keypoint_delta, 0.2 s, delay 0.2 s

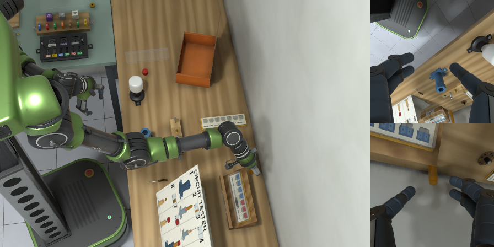R 319 1723 706, 33 93 18, -49 0 87, 55, tips 0 -37 145, 12 36 147, -12 36 147. L -291 1653 914, 14 99 0, 61 -8 79, 58, tips 0 38 146, 12 -37 147, -12 -37 147. Camera 2705, 3 89 45, 100 -4 0

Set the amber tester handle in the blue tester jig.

R505513502496501508502501494t500505500i500496500m500496500 L500500500t500500500i500500500m500500500
